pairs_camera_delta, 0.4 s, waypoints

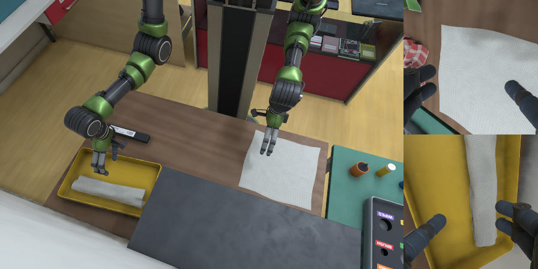R -332 106 862, -9 80 59, -23 56 -80, 57, tips 0 -38 145, 12 37 146, -12 37 147. L 238 36 888, -13 86 50, 26 -46 85, 81, tips 0 50 145, 12 -48 147, -12 -48 146. Base. Camera 902, -2 -48 -88

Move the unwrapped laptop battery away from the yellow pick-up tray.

R: position x=+1 y=-44 z=+22 rotation rx=-3.2 ry=-0.2 rz=+1.3 grip=+2 thumb thumb_x=+0 thumb_y=-1 thumb_z=+0 index index_x=+0 index_y=+1 index_z=+0 middle middle_x=+0 middle_y=+1 middle_z=+0 | L: position x=-7 y=+6 z=+2 rotation rx=+0.8 ry=+0.2 rz=+0.2 grip=+12 thumb thumb_x=+0 thumb_y=+7 thumb_z=+0 index index_x=+0 index_y=-7 index_z=+0 middle middle_x=+0 middle_y=-7 middle_z=+0
